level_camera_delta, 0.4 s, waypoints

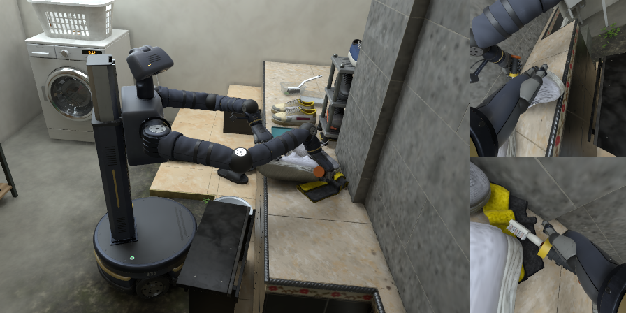R 394 825 1160, -17 97 -18, 94 10 -34, 0, tips 65 96 78, 21 44 89, 5 40 84, -11 39 79, -29 45 71. L 162 808 1321, 8 99 -12, -51 15 85, 29, tips 55 -104 75, 27 -143 97, 3 -152 103, -18 -144 97, -40 -123 85. Base. Camera 1564, 3 53 85, 100 -6 0

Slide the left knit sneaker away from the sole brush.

R502460514500500500500t499499502i500499495m500500494r500500495l500500499 L501502523500500500499t501500500i500500500m501500500r500500501l500500500 B500500500
